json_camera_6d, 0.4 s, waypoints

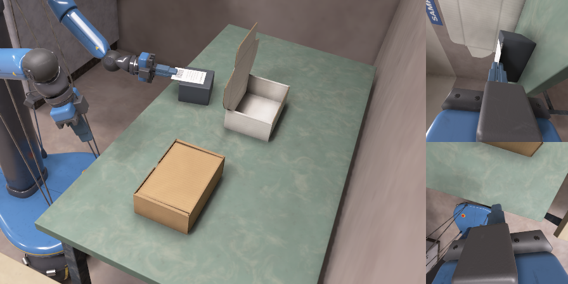R -332 -16 1068, 25 71 66, 5 68 -74, 0. L -140 -246 1454, 98 19 -2, -13 73 67, 0. Base. Camera 888, 9 -73 -67
{"right": {"position": [-0.332, -0.016, 1.068], "rotation": [0.967, -0.214, -0.136, 0.046, 0.676, -0.735], "gripper": 0.000}, "left": {"position": [-0.140, -0.246, 1.454], "rotation": [-0.139, 0.658, -0.740, -0.130, 0.729, 0.672], "gripper": 0.000}, "base": [0.000, 0.000, 0.000]}

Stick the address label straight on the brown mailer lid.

{"right": {"position": [-0.332, -0.016, 1.068], "rotation": [0.967, -0.214, -0.136, 0.046, 0.676, -0.735], "gripper": 0.000}, "left": {"position": [-0.137, -0.268, 1.433], "rotation": [-0.139, 0.656, -0.742, -0.134, 0.730, 0.671], "gripper": 0.000}, "base": [0.000, 0.000, 0.000]}
